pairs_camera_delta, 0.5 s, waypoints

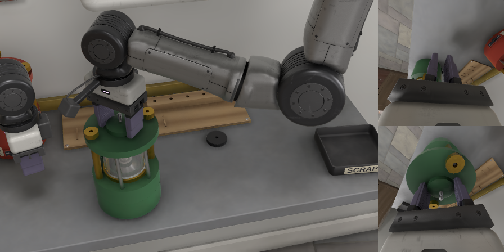R -126 -8 916, 1 76 65, -87 -32 38, 54. L -292 67 929, 1 75 66, -41 -60 69, 16. Base. Camera 786, 0 -76 -65

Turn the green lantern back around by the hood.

R: position x=+4 y=-6 z=-2 rotation rx=+0.0 ry=-5.4 rz=-4.4 grip=-10 | L: position x=+0 y=+0 z=+0 | base forward=+0 left=+0 turn_left=+0.0
